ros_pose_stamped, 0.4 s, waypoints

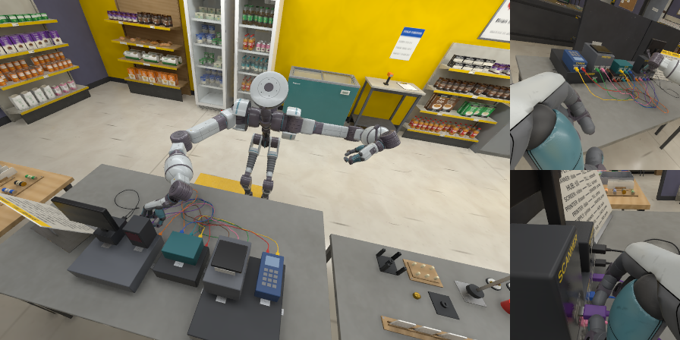R 996 -418 103, 52 -8 -85, -16 -99 -1, 3, tips 24 40 133, 28 72 136, 8 57 78. L 442 520 346, -21 -74 -64, -97 26 1, 10, tips 24 -37 133, 26 -80 135, 9 -54 93. Base. Camera 1440 126 1013, -74 -9 -67, -20 98 9
right_pose: {position: {x: 0.9956, y: -0.4184, z: 0.1030}, orientation: {x: 0.959, y: -0.080, z: 0.270, w: 0.017}}
right_gripper: {position: 0.0033}
right_thumb: {thumb_x: 0.0237, thumb_y: 0.0404, thumb_z: 0.1332}
right_index: {index_x: 0.0282, index_y: 0.0716, index_z: 0.1360}
right_middle: {middle_x: 0.0085, middle_y: 0.0567, middle_z: 0.0777}
left_pose: {position: {x: 0.4418, y: 0.5205, z: 0.3462}, orientation: {x: 0.553, y: -0.718, z: 0.252, w: 0.338}}
left_gripper: {position: 0.0097}
left_thumb: {thumb_x: 0.0242, thumb_y: -0.0368, thumb_z: 0.1332}
left_index: {index_x: 0.0259, index_y: -0.0799, index_z: 0.1355}
left_middle: {middle_x: 0.0089, middle_y: -0.0539, middle_z: 0.0927}
base: {forward: 0.0000, left: 0.0000, turn_left: 0.000}

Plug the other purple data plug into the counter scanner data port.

right_pose: {position: {x: 0.9974, y: -0.4186, z: 0.1021}, orientation: {x: 0.959, y: -0.080, z: 0.271, w: 0.017}}
right_gripper: {position: 0.0000}
right_thumb: {thumb_x: 0.0279, thumb_y: 0.0613, thumb_z: 0.1221}
right_index: {index_x: 0.0309, index_y: 0.0514, index_z: 0.1238}
right_middle: {middle_x: 0.0085, middle_y: 0.0556, middle_z: 0.0787}
left_pose: {position: {x: 0.4425, y: 0.5201, z: 0.3461}, orientation: {x: 0.553, y: -0.718, z: 0.251, w: 0.339}}
left_gripper: {position: 0.0101}
left_thumb: {thumb_x: 0.0236, thumb_y: -0.0365, thumb_z: 0.1332}
left_index: {index_x: 0.0261, index_y: -0.0803, index_z: 0.1356}
left_middle: {middle_x: 0.0089, middle_y: -0.0539, middle_z: 0.0928}
base: {forward: 0.0001, left: 0.0000, turn_left: 0.000}
